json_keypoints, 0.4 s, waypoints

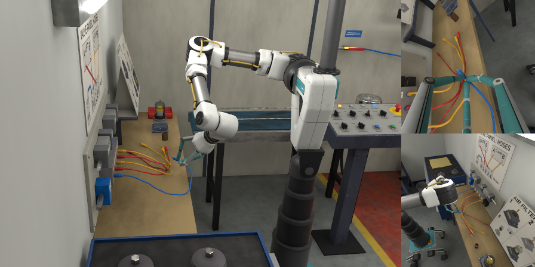R 467 -51 939, 50 -45 -74, -55 50 -67, 7, tips 0 -18 200, 6 -1 198, -6 -1 197. Base. Camera 427 1265 1656, -2 -91 -41, -100 0 4
{"arm": {"points": [407.1, 2.6, 1028.1, 474.6, -58.0, 948.4, 459.7, -44.5, 930.2], "thumb": [0.0, -18.0, 199.7], "index": [5.5, -1.2, 197.6], "middle": [-6.1, -1.0, 196.5]}, "base": [0.0, 0.0, 0.000]}

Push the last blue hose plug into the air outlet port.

{"arm": {"points": [399.5, 79.8, 1051.1, 485.4, 44.5, 973.3, 462.6, 54.0, 951.0], "thumb": [0.0, -17.3, 199.2], "index": [-10.6, -4.7, 191.1], "middle": [9.4, -3.6, 190.7]}, "base": [-0.9, -0.1, 0.000]}
